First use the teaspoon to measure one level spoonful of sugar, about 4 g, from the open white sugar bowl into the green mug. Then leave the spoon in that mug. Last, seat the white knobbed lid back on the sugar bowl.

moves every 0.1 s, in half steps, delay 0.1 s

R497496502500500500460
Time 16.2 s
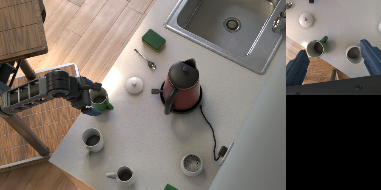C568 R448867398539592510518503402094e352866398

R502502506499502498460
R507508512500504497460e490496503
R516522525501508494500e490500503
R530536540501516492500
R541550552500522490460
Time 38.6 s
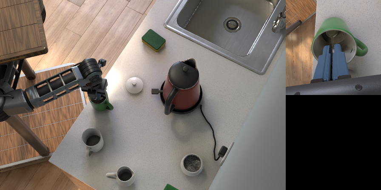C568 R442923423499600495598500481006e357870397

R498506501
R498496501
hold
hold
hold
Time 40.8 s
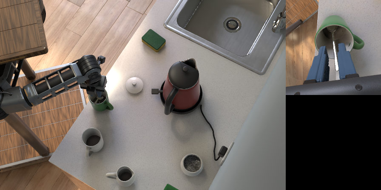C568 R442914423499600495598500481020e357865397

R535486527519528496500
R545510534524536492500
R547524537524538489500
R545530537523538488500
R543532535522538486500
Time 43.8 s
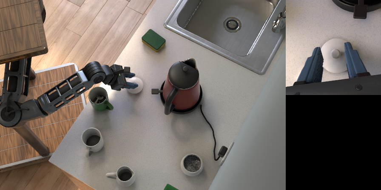C568 R479933444562577515524500403040e361905400

R504514499
R501514502
R498510501
R500504500
R500500500
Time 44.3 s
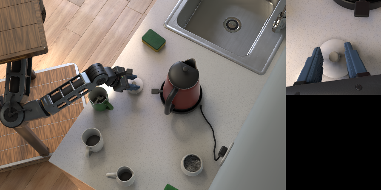C568 R481938444562577515524500403040e362908400

hold
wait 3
R496498501
hold
hold
hold
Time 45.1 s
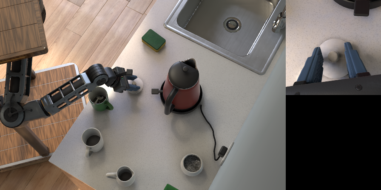C568 R481939443562577515524500403040e362908400

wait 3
R498498501500500500460
hold
R497496500
hold
hold
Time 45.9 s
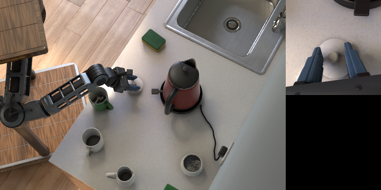C568 R481939443562577515524500403035e362908400

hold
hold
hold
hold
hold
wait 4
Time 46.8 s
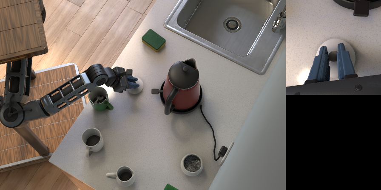C568 R481939443562577515524500403018e362908400

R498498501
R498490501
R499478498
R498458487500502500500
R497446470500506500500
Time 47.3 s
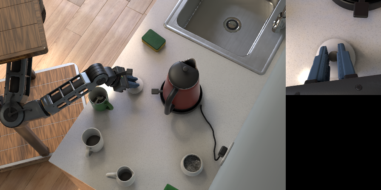C568 R481938443562577515524500403018e362907400

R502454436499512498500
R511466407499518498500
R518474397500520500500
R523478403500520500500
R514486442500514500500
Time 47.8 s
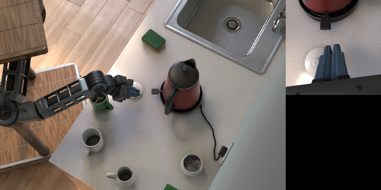C568 R483926424563577507512500401000e360899398

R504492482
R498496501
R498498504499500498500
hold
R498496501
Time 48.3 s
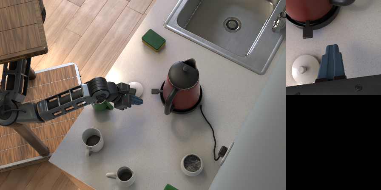C568 R486925417563577504505500400000e361898398

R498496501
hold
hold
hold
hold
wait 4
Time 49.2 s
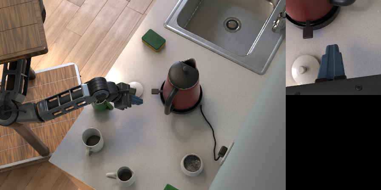C568 R486925417564577503506500400000e361898398

R494498512500500500540
R490500527
R484502549
R477504570
R472506576500502500500
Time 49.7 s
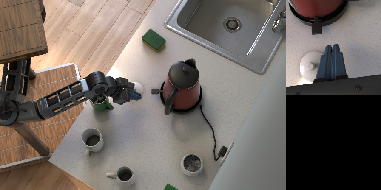C568 R484926425564577503505500400005e361899398

R471508572500504500500
R479512548
R488514524502502499500
R494510509
hold
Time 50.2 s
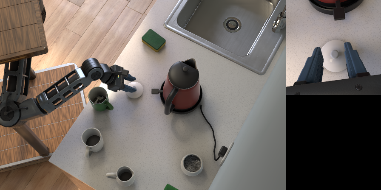C568 R479930437564577502503500400040e361904399

hold
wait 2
R501504502
R506512501
R508520501
R508526501
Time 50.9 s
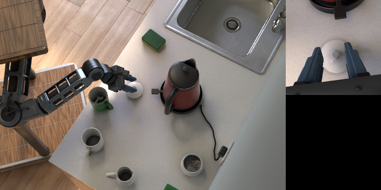C568 R479931438564577502503500400040e361905400

R506524501500498500500
R503518500
R501510502
R498504501
R498500501
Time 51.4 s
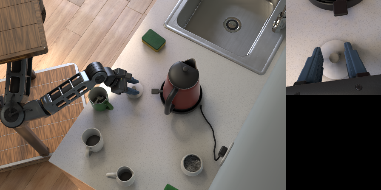C568 R482938438564577503504500400040e362910401

hold
R497498500
hold
hold
R498496501
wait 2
R498496501499500498460
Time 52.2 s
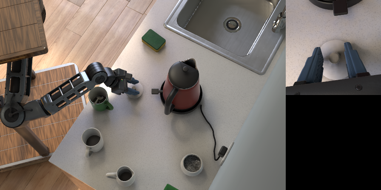C568 R482939438564577503504500400040e362910401

hold
hold
hold
hold
hold
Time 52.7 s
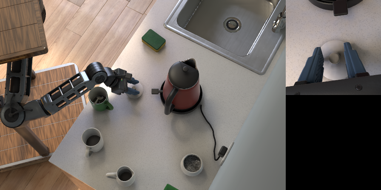C568 R482939438564576502504500400034e362910401

hold
hold
hold
hold
hold
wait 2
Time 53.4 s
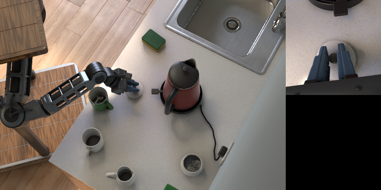C568 R482939438565576502504500400019e362910401

R497490500
R497478500
R499458488500504500500
R501446472500508500500
R509456441500514500500
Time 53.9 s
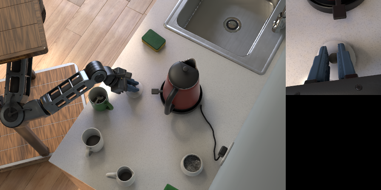C568 R482936437564576502503500400019e363907400

R515470414500518500500
R524478402500516500500
R532482402497514500500
R538484407497514500500e521476492
R543482408499512498500
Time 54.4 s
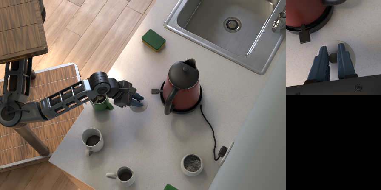C568 R487926414564577493489500401019e364901398

R549482411499510498500
R551482415499508498500
R555480417499508498500
R556480418497510500500
R560480420497510500500
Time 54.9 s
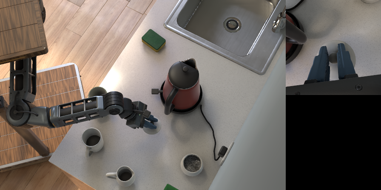C568 R501923390563577487480500402019e375895396

R563478421499510498500
R563478421499512498500
R561478425497512500500
R559478431497512500500
R550482443499512498500
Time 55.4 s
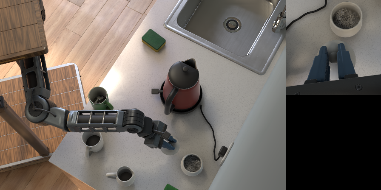C568 R517919370561577482471500404019e395888397

R533486461499508498500
R519488476497504500500
R508492491497502500500
R502496499
hold
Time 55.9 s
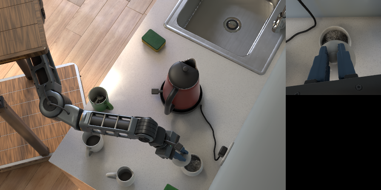C568 R527916358560577477465500406019e407885400

hold
hold
hold
R504496499
R515496494
R529498488
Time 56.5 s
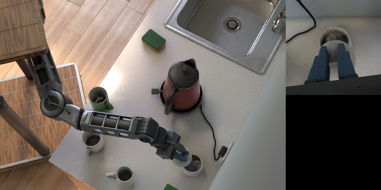C568 R529916357560577477464500407019e408885401

R535500484499502498500
R536504485
R530506487499500498500
R517508492
R503510498
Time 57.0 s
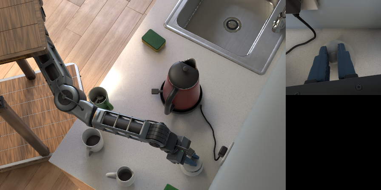C568 R538919354560576477464500407019e421884406

R498508501
R500504503
hold
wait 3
R497496502
R496498501
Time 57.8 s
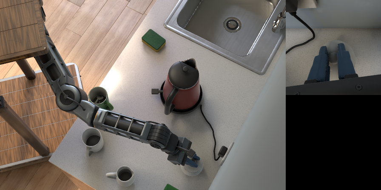C568 R538921353560576477464500407019e422885407

R496502501
R497502502
R498500501
R497500500
R497502502
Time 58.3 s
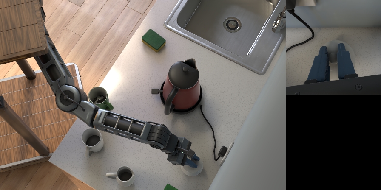C568 R538923353560576477464500407019e421886407

R497504502
R498496501
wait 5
R497494502
hold
R498494504
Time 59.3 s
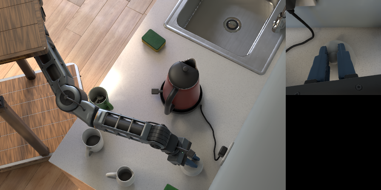C568 R538923353560576477464500407019e422886407

R498496504
R497500502
R498502501
R498500501
R497500502
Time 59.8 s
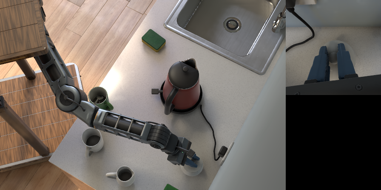C568 R538924354560576477464500407019e421886407

R497500502
R498500501
R498502501
R498504501
R498506501
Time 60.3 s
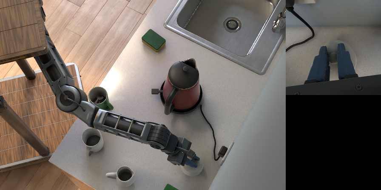C568 R538924354561576477464500407019e421887407

R498496501
hold
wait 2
R497496502
hold
R496496501500500500527
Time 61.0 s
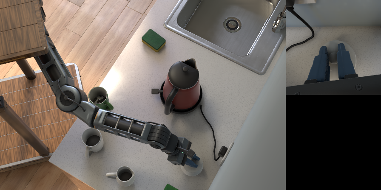C568 R538924354560576477464500407019e421887407

hold
hold
R498496501
hold
hold
